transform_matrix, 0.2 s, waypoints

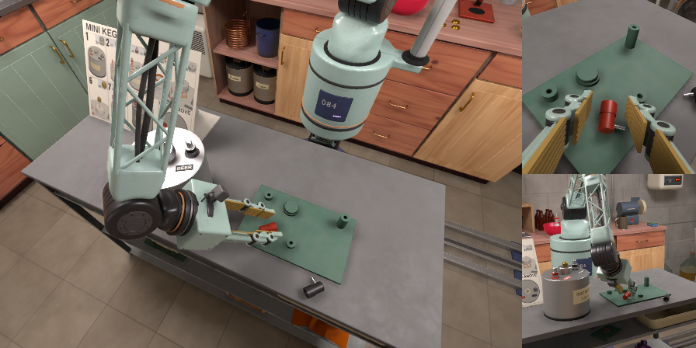R 698 -35 50, -47 58 -67, 78 63 -1, 52. Camera 960 50 671, -53 -22 -82, -40 92 1
matrix: -0.414 0.780 -0.469 0.698 0.528 0.625 0.575 -0.035 0.742 -0.010 -0.670 0.050; gripper: 0.052

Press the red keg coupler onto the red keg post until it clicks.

matrix: -0.416 0.782 -0.464 0.696 0.531 0.623 0.574 -0.032 0.738 -0.008 -0.674 0.042
